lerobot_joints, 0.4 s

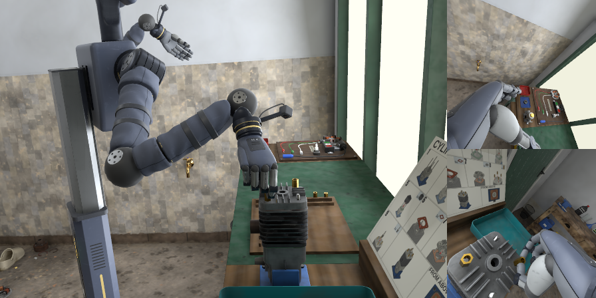R joints -36 39 62 118 19 -108 71, 178 -666 243, 0 -1 -100, -27 -96 1, 2, tips 17 34 106, 18 58 108, 7 45 63, -10 43 56, -22 42 51. L joints 42 80 1 125 74 -91 123, 478 371 555, 64 -54 -54, -44 -84 32, 96, tips 15 12 123, 21 -106 124, 4 -106 125, -13 -107 122, -28 -104 102. Torso joints 862. Base. Camera -273 -1347 576, 45 86 -26, 88 -48 -7
{"right_j1.pos": -36.3, "right_j2.pos": 39.3, "right_j3.pos": 61.7, "right_j4.pos": 117.9, "right_j5.pos": 18.7, "right_j6.pos": -108.0, "right_j7.pos": 70.6, "right_grip.pos": 2, "right_thumb_x.pos": 16.9, "right_thumb_y.pos": 34.1, "right_thumb_z.pos": 105.9, "right_index_x.pos": 18.5, "right_index_y.pos": 57.9, "right_index_z.pos": 108.2, "right_middle_x.pos": 6.7, "right_middle_y.pos": 45.0, "right_middle_z.pos": 62.6, "right_ring_x.pos": -9.8, "right_ring_y.pos": 43.2, "right_ring_z.pos": 55.6, "right_little_x.pos": -21.8, "right_little_y.pos": 42.0, "right_little_z.pos": 50.8, "left_j1.pos": 42.0, "left_j2.pos": 79.9, "left_j3.pos": 0.6, "left_j4.pos": 125.4, "left_j5.pos": 73.5, "left_j6.pos": -91.1, "left_j7.pos": 122.5, "left_grip.pos": 100, "left_thumb_x.pos": 15.0, "left_thumb_y.pos": 12.0, "left_thumb_z.pos": 123.1, "left_index_x.pos": 21.1, "left_index_y.pos": -105.6, "left_index_z.pos": 124.2, "left_middle_x.pos": 3.9, "left_middle_y.pos": -106.2, "left_middle_z.pos": 125.3, "left_ring_x.pos": -12.6, "left_ring_y.pos": -106.9, "left_ring_z.pos": 121.5, "left_little_x.pos": -28.2, "left_little_y.pos": -104.4, "left_little_z.pos": 102.2, "t1.pos": 861.6, "forward.pos": 0.0, "left.pos": 0.0, "turn_left.pos": 0.0}

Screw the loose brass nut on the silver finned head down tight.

{"right_j1.pos": -42.8, "right_j2.pos": 35.1, "right_j3.pos": 68.2, "right_j4.pos": 119.6, "right_j5.pos": 29.2, "right_j6.pos": -92.6, "right_j7.pos": 50.9, "right_grip.pos": 5, "right_thumb_x.pos": 16.8, "right_thumb_y.pos": 32.0, "right_thumb_z.pos": 106.2, "right_index_x.pos": 18.3, "right_index_y.pos": 59.9, "right_index_z.pos": 108.2, "right_middle_x.pos": 6.7, "right_middle_y.pos": 45.1, "right_middle_z.pos": 62.6, "right_ring_x.pos": -9.9, "right_ring_y.pos": 43.5, "right_ring_z.pos": 55.4, "right_little_x.pos": -21.0, "right_little_y.pos": 41.1, "right_little_z.pos": 51.4, "left_j1.pos": 40.7, "left_j2.pos": 80.1, "left_j3.pos": 1.8, "left_j4.pos": 125.7, "left_j5.pos": 73.6, "left_j6.pos": -90.9, "left_j7.pos": 122.6, "left_grip.pos": 100, "left_thumb_x.pos": 15.0, "left_thumb_y.pos": 12.0, "left_thumb_z.pos": 123.1, "left_index_x.pos": 21.1, "left_index_y.pos": -105.6, "left_index_z.pos": 124.2, "left_middle_x.pos": 3.9, "left_middle_y.pos": -106.2, "left_middle_z.pos": 125.3, "left_ring_x.pos": -12.6, "left_ring_y.pos": -106.9, "left_ring_z.pos": 121.5, "left_little_x.pos": -28.2, "left_little_y.pos": -104.4, "left_little_z.pos": 102.2, "t1.pos": 862.7, "forward.pos": 0.1, "left.pos": 0.0, "turn_left.pos": 0.0}
